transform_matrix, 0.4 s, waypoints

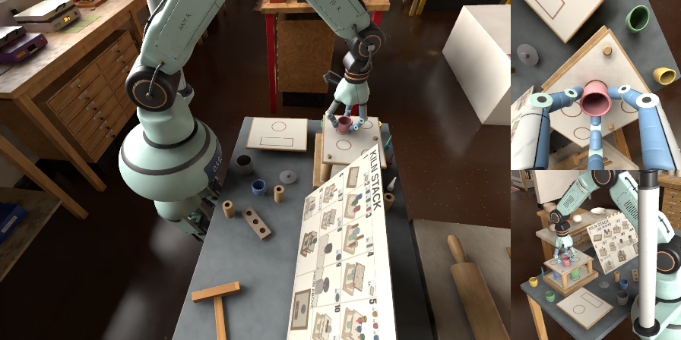R 502 113 163, 0 0 -100, 94 34 0, 40, tips 0 -29 146, 24 14 146, -23 13 146. Base. Camera 386 -554 705, -18 62 -76, 98 18 -9
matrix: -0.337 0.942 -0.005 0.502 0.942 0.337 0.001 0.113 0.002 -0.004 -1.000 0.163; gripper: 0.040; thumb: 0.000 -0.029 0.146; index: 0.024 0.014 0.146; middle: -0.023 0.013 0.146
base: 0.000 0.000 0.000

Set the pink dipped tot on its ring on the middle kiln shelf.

gripper: 0.047; thumb: 0.000 -0.032 0.146; index: 0.027 0.016 0.146; middle: -0.026 0.015 0.147
